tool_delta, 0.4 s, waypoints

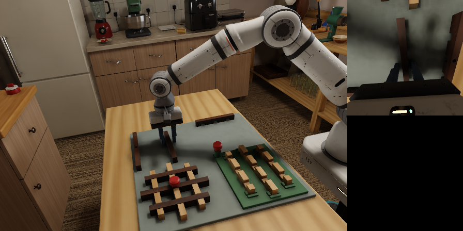R -65 522 713, 0 100 0, -97 0 -22, 32. Base. Camera 554, -4 51 86, 100 9 0

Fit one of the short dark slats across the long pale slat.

R500500501500500501468 B500500500
